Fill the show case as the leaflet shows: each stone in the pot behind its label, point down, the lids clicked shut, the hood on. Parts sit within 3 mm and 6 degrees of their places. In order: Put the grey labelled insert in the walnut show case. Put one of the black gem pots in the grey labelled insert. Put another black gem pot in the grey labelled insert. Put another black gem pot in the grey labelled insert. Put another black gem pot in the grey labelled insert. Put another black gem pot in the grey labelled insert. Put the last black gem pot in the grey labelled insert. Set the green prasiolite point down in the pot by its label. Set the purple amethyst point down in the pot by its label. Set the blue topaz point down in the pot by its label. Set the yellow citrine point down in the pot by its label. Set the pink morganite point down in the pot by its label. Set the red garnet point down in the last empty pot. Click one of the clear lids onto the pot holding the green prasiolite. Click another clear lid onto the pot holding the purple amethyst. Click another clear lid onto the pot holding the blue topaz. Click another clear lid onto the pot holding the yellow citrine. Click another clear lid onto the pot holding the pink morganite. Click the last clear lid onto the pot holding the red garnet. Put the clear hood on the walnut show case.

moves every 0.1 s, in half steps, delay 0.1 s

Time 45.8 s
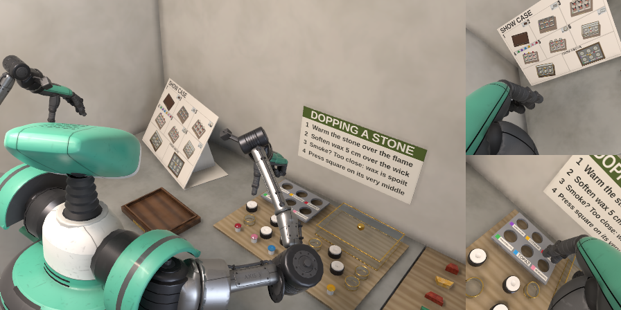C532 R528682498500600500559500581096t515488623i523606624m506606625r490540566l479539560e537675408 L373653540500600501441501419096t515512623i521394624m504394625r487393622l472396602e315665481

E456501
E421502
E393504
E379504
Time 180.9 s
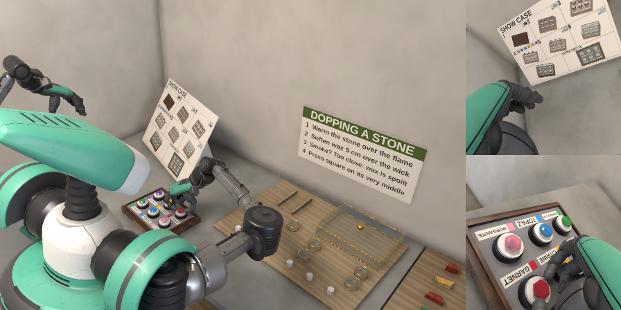C532 R462725514499600501404499529017t517525607i517569608m507543567r490542559l478541554e520672435 L372653540500600501441501419096t515512623i521394624m504394625r487393622l472396602e315665481

Rt500500499m499500505r500500502l500500503
Rr500500502l500500502
hold
Rr500500502l500500501
Rr500500502
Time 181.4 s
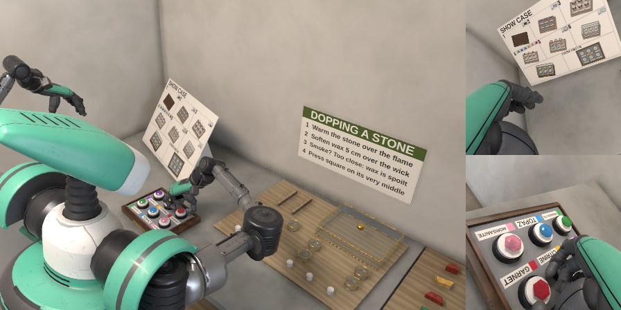C532 R462725514499600501404499529019t517523606i517571608m506543574r490541564l478540558e520672435 L372653540500600501441501419096t515512623i521394624m504394625r487393622l472396602e315665481

hold
Rr500500502l501500501
Rr500499501
R500496500m500500501r500499501l501499501
R500482500
R500464500
R500448500l500499501e506472500
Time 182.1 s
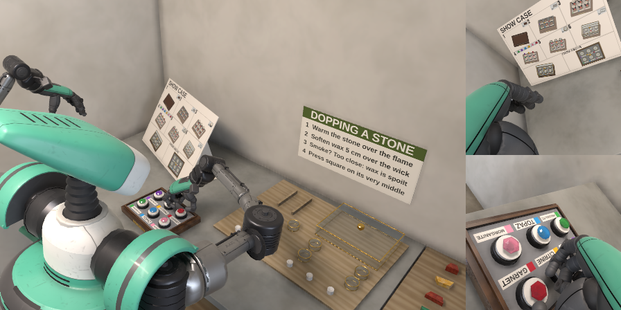C532 R462722515499600500404499529019t517523606i517571608m506543574r490540566l479540559e520671435 L372653540500600501441501419096t515512623i521394624m504394625r487393622l472396602e315665481

R500444500e506468500
R499452499
R499466499
R499484499
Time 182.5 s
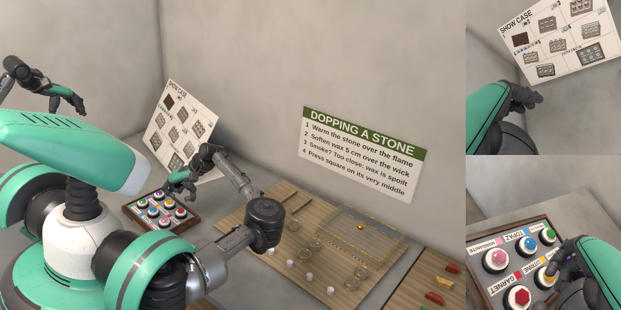C532 R462712515499600501404499529019t517523606i517571608m506543574r490540566l479539560e521666435 L372653540500600501441501419096t515512623i521394624m504394625r487393622l472396602e315665481

R500494500
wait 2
Ri500500501
Rt501497506i500505507m500500506
Rt502486515i501517516m499504525
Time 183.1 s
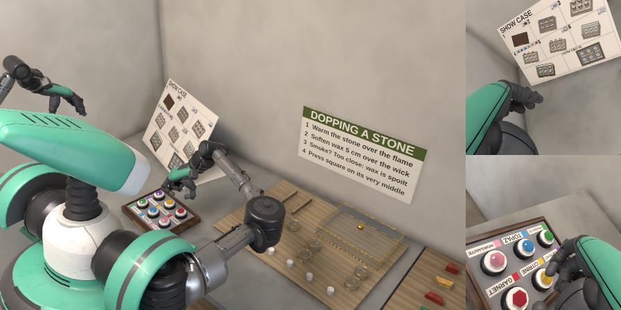C532 R462710515499600501404499529019t517523606i517571609m506543575r490540566l479539560e521665435 L372653540500600501441501419096t515512623i521394624m504394625r487393622l472396602e315665481

Rt500474517i503528515m499529544
Rt500471510i506527507m501553541
Rt499479502i503512501m502552523
Rt498490499i504506499m501536506
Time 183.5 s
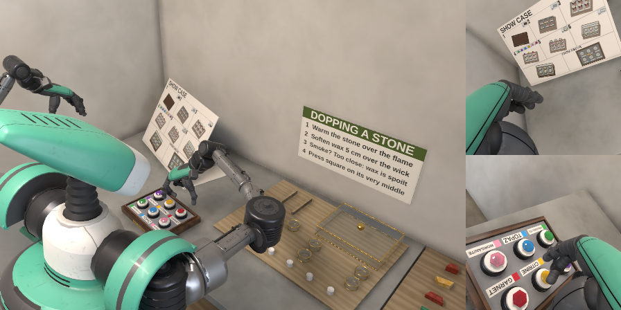C532 R462710514499600501404499529082t517495624i521603625m506581624r490540566l479539560e521665435 L372653540500600501441501419096t515512623i521394624m504394625r487393622l472396602e315665481

Rt498496499m500517500
hold
Rt499499500
hold
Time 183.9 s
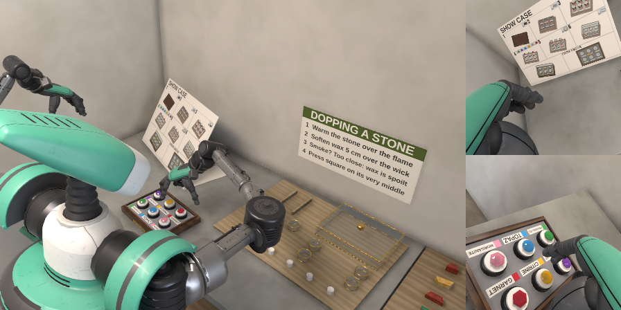C532 R462710514499600501404499529096t515488623i524606624m506606625r490540566l479539560e521665435 L372653540500600501441501419096t515512623i521394624m504394625r487393622l472396602e315665481

R504500499t500508501i500497501m500497500
R520500498t500514501i500492501m500491500
R538500497t500515501i500489501m500487500
R558500496500508500500t500513500i500488500m500488500
R571500495500516500500t500513500i500488500m500488500
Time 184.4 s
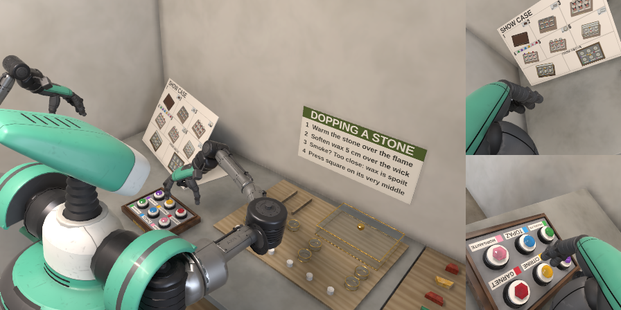C532 R466711514499600501404499529082t515501624i524598626m506598625r490540566l479539560e523665434 L372653540500600501441501419096t515512623i521394624m504394625r487393622l472396602e315665481

R574500495500526500500t500507500i500488500m500488500e533492459
R570500496500532500500i500494500m500492500
R567498496500536500500t500507500i500499500m500499500r500500499l500500499
R565500494500536500500t500501500i500498500m500499500r499500500l500501500
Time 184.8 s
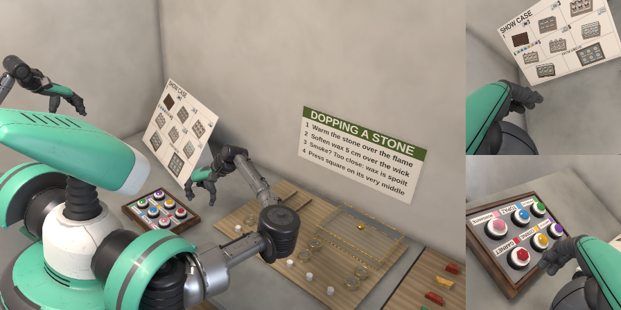C532 R481711513499600501411499546057t515511624i524584625m506583625r490540566l479539560e529664426 L373653540500600501441501419096t515512623i521394624m504394625r487393622l472396602e315665481

R568500495500536500500i500499500r499500500
R570500496499536499500t500502500i500496500m500495500r500500499l501500499
R567500496499536499500t500501500i500498500m500498500r501500500l501500500e520486463
R567502496500536497500t500502500i500499500e517486465
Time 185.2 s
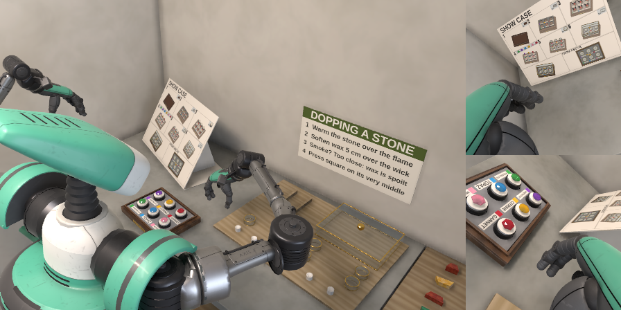C532 R496711512499600501427499568054t515514624i524582625m506582625r490540566l479539559e535664417 L372653540500600501441501419096t515512623i521394624m504394625r487393622l472396602e315665481

R567506496501536499500t500506500i500497500m500497500r500500499l500500499e516490467
R565508494500536500500t500501500i500499500m500499500r500500501l500499500
R563516494500532500500t500505500i500497500m500497500r500500499l500500499
R557520497500528500500t500497500i500499500m501500500r500500501l500500501
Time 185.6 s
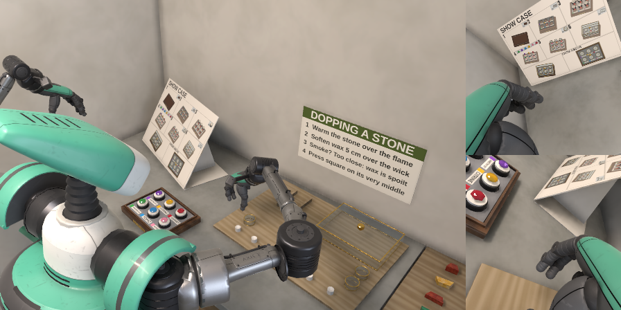C532 R510712511500600501448499585046t515518624i524579625m506579625r490540565l479539559e538661410 L372653540500600501441501419096t515512623i521394624m504394625r487393622l472396602e315665481

R538526497499518499500t500497500
R520526498499508499500m500501500
R506516500t500498500
hold
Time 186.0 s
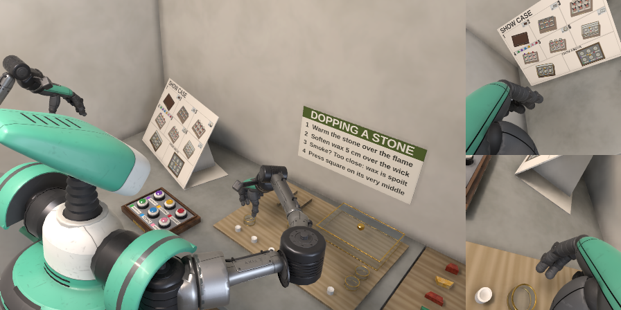C532 R518717510500600500460500592048t515516624i524578625m507579625r490540566l479539560e539663407 L373653540500600501441501419096t515512623i521394624m504394625r487393622l472396602e315665481

R500500500
hold
R500502500
R499510499
R499522499
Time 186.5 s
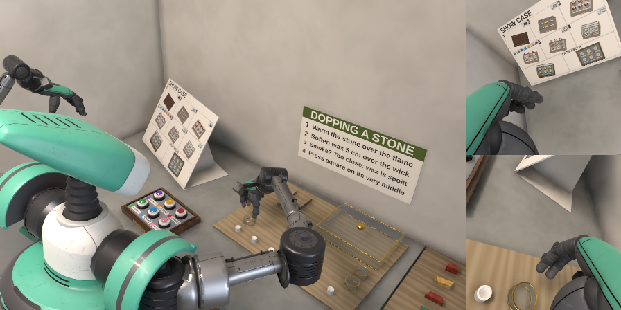C532 R519718511501600500460500592049t515515624i524578625m506579625r490540566l479539560e539663407 L372653540500600501441501419096t515512623i521394624m504394625r487393622l472396602e315665481

R499532499
R500536500t500503500i500497500m500497500
R500534500t500505500i500495500m500495500
R499526499t500505500i500495500m500495500
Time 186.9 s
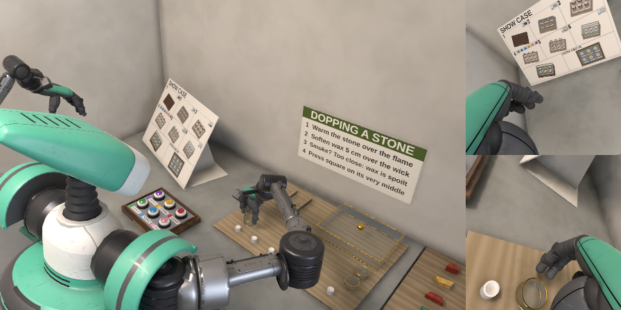C532 R519725510501600500460500592046t515516624i524577626m506577625r490540566l479539560e539666407 L372653540500600501441501419096t515512623i521394624m504394625r487393622l472396602e315665481

R500514500t500505500i500495500m500495500
Rt500504500i500495500m500495500e500494500
Rt500504500i500495500m500495500
Rt500503499i500498499m500499499
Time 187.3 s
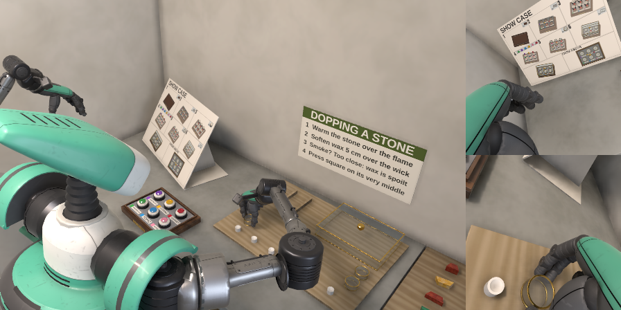C532 R519728511501600500460500592036t515521625i524571626m506572625r490540566l479539560e539667407 L372653540500600501441501419096t515512623i521394624m504394625r487393622l472396602e315665481

Rt501513497i499495498m500496498r500500498l500500498
Rt502522494i499491498m500492497r500500497l501500497
Rt502524494i499489498m500489497
Rt502523494i499487498r500500497l501501497
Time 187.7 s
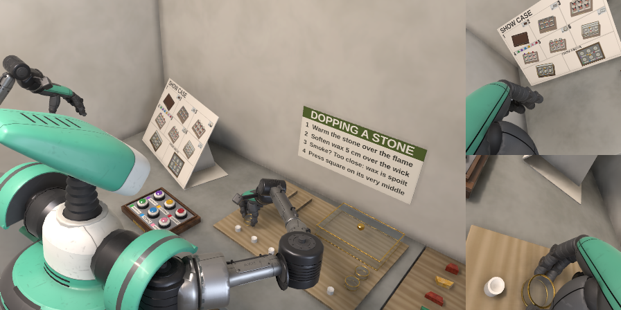C532 R519728510501600500460500592033t515523624i524571625m506571625r490540564l479539557e539667407 L372653540500600501441501419096t515512623i521394624m504394625r487393622l472396602e315665481

R500496500i498487497m500488497r500500497
R500478500m499488496l500500498
R500458500r500500497l500500498
R499438499
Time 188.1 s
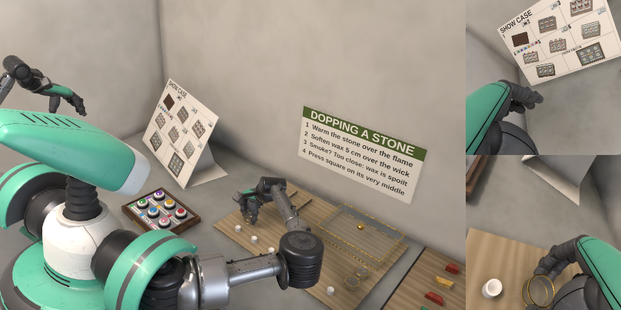C532 R519725511501600500460500592032t515523624i524570626m506571625r491540561l479540555e539666407 L373653540500600501441501419096t515512623i521394624m504394625r487393622l472396602e315665481

R499428499r500501497l500501498
R500434500
R500452500
R500474500r499501499l500501499
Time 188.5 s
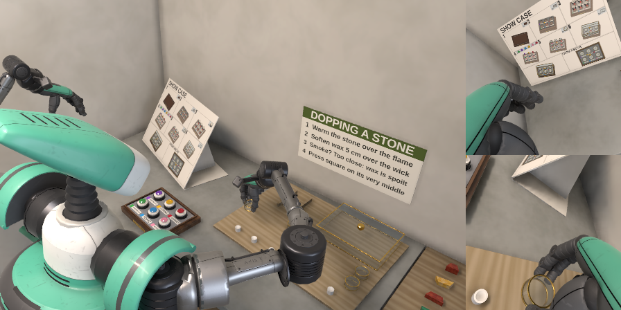C532 R518712510501600500460500592032t516523624i524570626m505570625r491541558l479541552e539661406 L372653540500600501441501419096t515512623i521394624m504394625r487393622l472396602e315665481

hold
hold
Rr500501499l500501499
Re500514500
Re499536501
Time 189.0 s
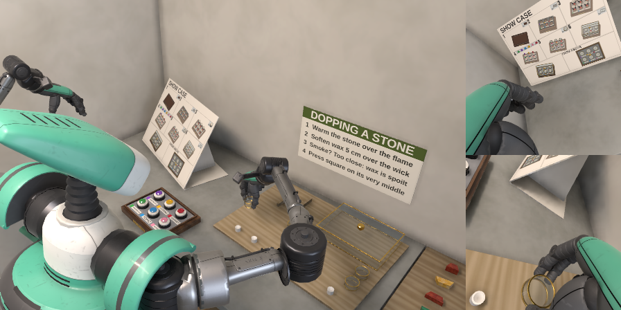C532 R519709510501600500460500592032t516523624i524570626m505570625r490542557l478542552e539660406 L372653540500600501441501419096t515512623i521394624m504394625r487393622l472396602e315665481

R497500500e497550503
Re494552503
R500500500e491552505
Rt501523494r500501499e487552506
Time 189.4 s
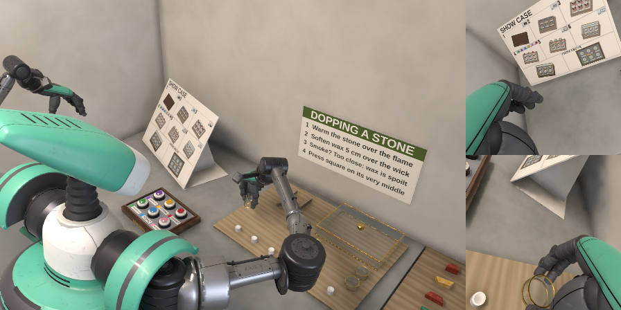C532 R518710510501600500460500592032t516523624i524570626m505570625r490542556l478542551e539670407 L372653540500600501441501419096t515512623i521394624m504394625r487393622l472396602e315665481

Re484554509
Re483552511
Re480552513
Re478544512
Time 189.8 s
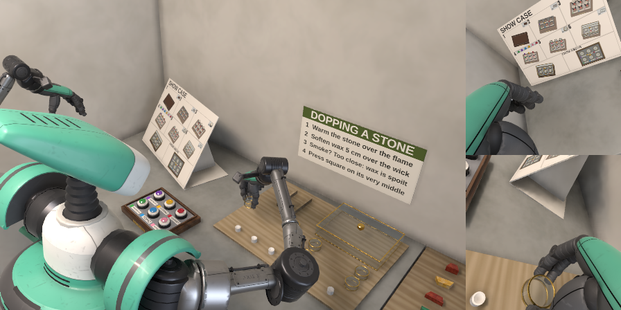C532 R518709510501600500460500592032t515523624i524570625m505570625r490543556l478542551e536681409 L372653540500600501441501419096t515512623i521394624m504394625r487393622l472396602e315665481

hold
hold
hold
hold
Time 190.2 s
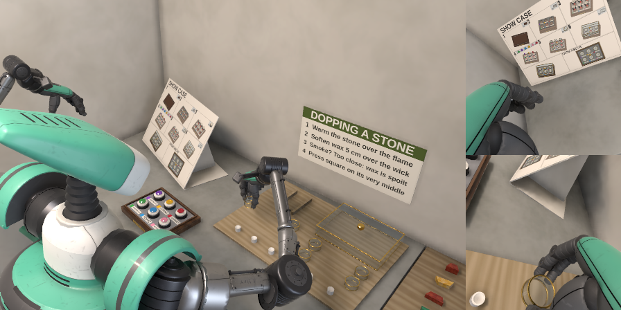C532 R518709510501600500460500592032t515523624i524570625m505570625r490543555l478542551e533686410 L372653540500600501441501419096t515512623i521394624m504394625r487393622l472396602e315665481

R481500503
R460500507
R436500510
R417498513500496500500
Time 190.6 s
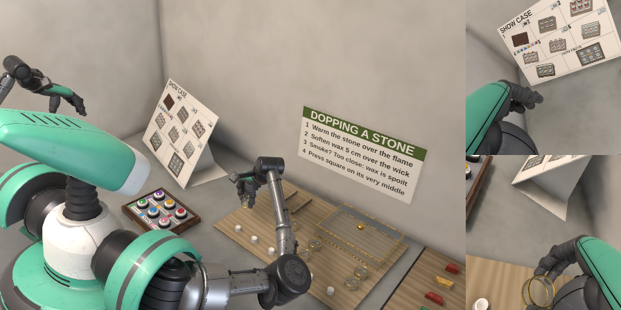C532 R515710511501600500460500592032t515523624i524570625m505570625r490543555l478542551e532687411 L373653540500600501441501419096t515512623i521394624m504394625r487393622l472396602e315665481

R406498516500492500500
R399500517500490500500
R397500518500488500500
R396500517500486500500
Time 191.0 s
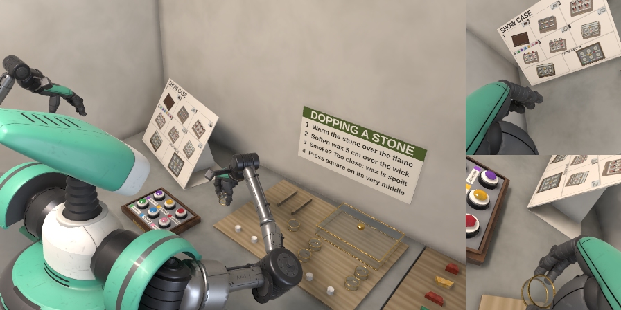C532 R495710515501600500456500590032t515523624i524570625m505570625r490543555l478542551e528688418 L372653540500600501441501419096t515512623i521394624m504394625r487393622l472396602e315665481

R396498517501486501500
R396498517501486501500
R397498518500486500500
R399500517500486500500
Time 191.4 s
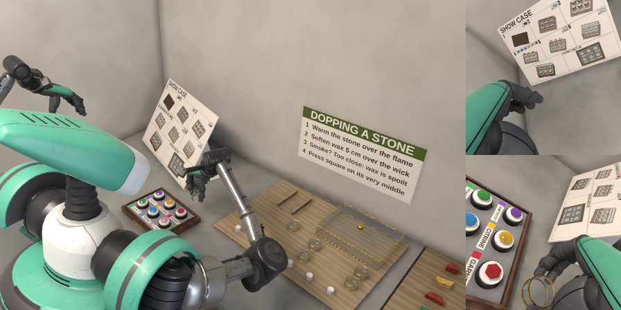C532 R473710518501600500447500585032t515523624i524570625m505570625r490543555l478542551e520689428 L372653540500600501441501419096t515512623i521394624m504394625r487393622l472396602e315665481

R399500517501486501500
R396500517501488501500
R396502517501488499500e447488546
R399506517501488499500e451476542
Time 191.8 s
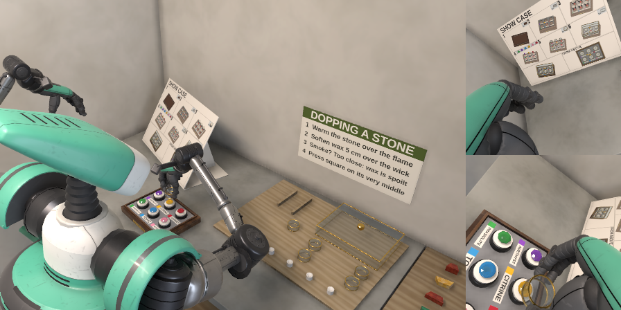C532 R451710522500600500439500579032t515523624i524570625m505570625r490543555l478542551e509688438 L372653540500600501441501419096t515512623i521394624m504394625r487393622l472396602e315665481

R410512514500490500500e462466535
R427514512501492501500t500523493e472462528
R454520506e486470518
R477522505e497480508
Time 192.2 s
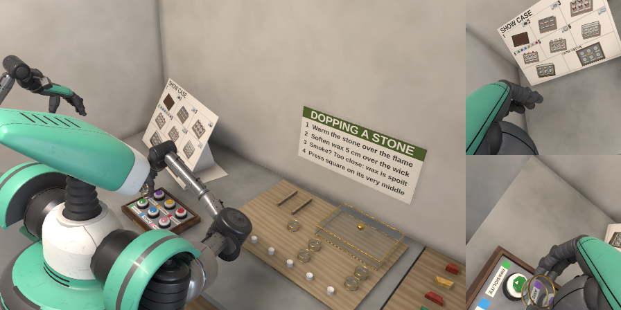C532 R431712526501600500433501574032t515523624i524570625m505570625r490543555l478542551e500682446 L372653540500600501441501419096t515512623i521394624m504394625r487393622l472396602e315665481

R493516501e503490503
hold
hold
hold
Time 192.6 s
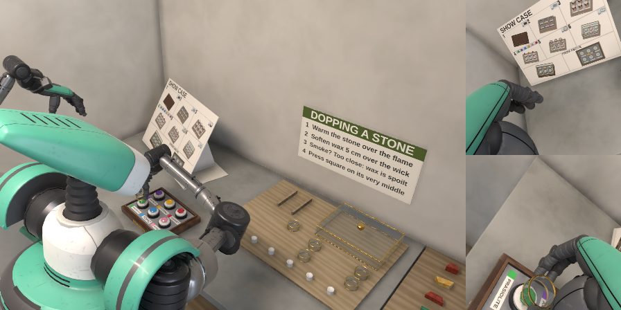C532 R428716526501600500432500574032t513523624i524570625m505571625r490543555l478542551e500679447 L372653540500600501441501419096t515512623i521394624m504394625r487393622l472396602e315665481

R501506499501500504500t503523494m501489497
R503514494501500507500e513504494
R503518494e513496494
R501516499e507492499
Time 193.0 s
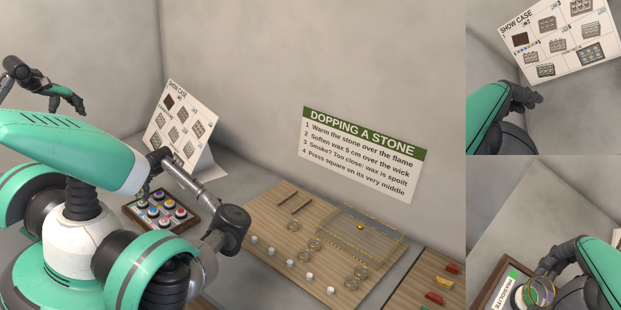C532 R428717526498600501432498574032t514523624i524570625m506571625r490543555l478542551e502680446 L372653540500600501441501419096t515512623i521394624m504394625r487393622l472396602e315665481

R500512500e503492500
R500510500e504492502
R500506500e504488502
R501508499e504490502
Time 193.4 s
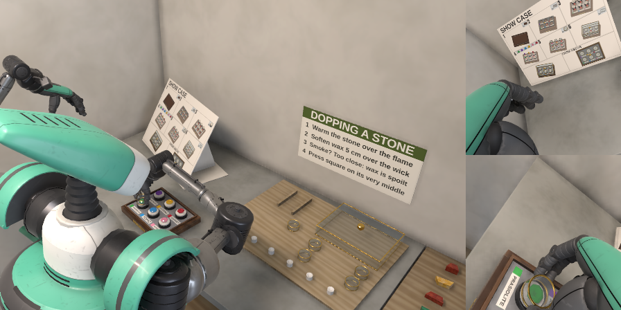C532 R428720526498600501432498574032t514523624i524570625m507571625r490543555l478542551e503678446 L372653540500600501441501419096t515512623i521394624m504394625r487393622l472396602e315665481

R501506499e503488500
R500508500e501490501
R500512500e501490501
R500516500e503494500
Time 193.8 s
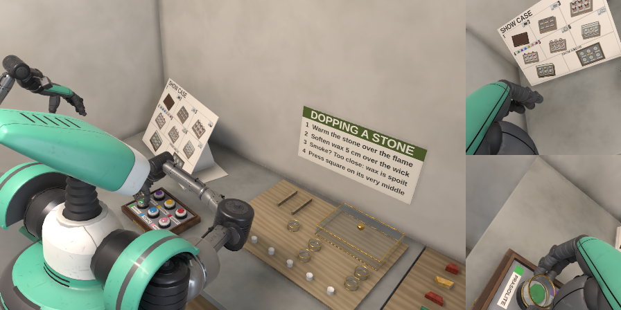C532 R428721526498600501432497574032t514523624i524570625m507571625r490543555l478542551e503675447 L372652540500600501441501419096t515512623i521394624m504394625r487393622l472396602e315665481

R501520499t504523494e501500499
R501522499
R503526500
R503530500
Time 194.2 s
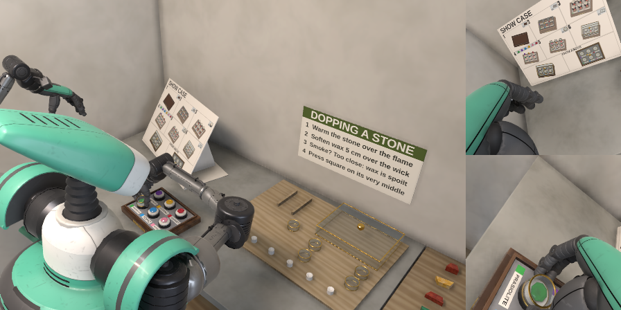C532 R428722526497600502432497574032t514523624i524570625m507571625r490543555l478542551e504674447 L372652540500600501441501419096t515512623i521394624m504394625r487393622l472396602e315665481

R501528499
hold
hold
R501512499
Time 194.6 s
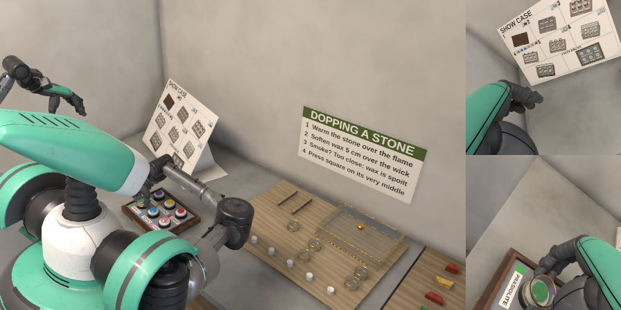C532 R428722526497600502432496574032t515523624i524569625m507570625r490543555l478542551e504674446 L372653539500600501441501419096t515512623i521394624m504394625r487393622l472396602e315665481

R501500499t502518496i499491498m499492498
R501496499t500506499i500497499m500497499
R501496499t500499500i500501500m500500499
R501496499t500499500m501501500
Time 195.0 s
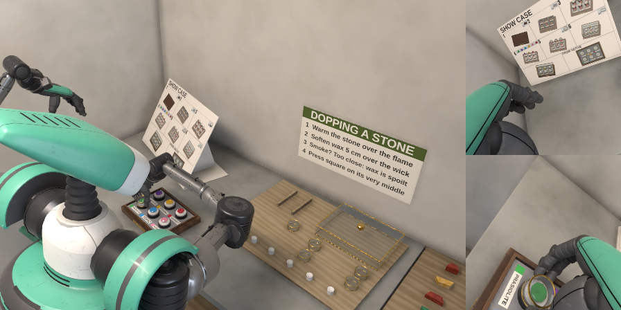C532 R428722526498600501432498574034t515522624i524570625m506571625r490543555l478542551e504674447 L372653540500600501441501419096t515512623i521394624m504394625r487393622l472396602e315665481

Rt500499500i500502500m500502500
Rt500498500i500502500m500502500
Rt500496500i500505500m500504500r500499501l500499501
Rm500504500r500499502l501498505
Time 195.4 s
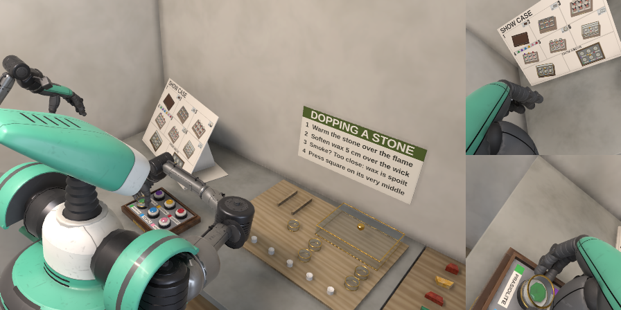C532 R429721526498600501432498574039t515520624i524573625m507573625r490543555l478542551e504674447 L372653540500600501441501419096t515512623i521394624m504394625r487393622l472396602e315665481

Rr500499505l500499503
R500496500t500498500i500502500r500499504l501498505
R500480500t501498500i500502500m500502500r500499506l500500503
R501464499r500499505
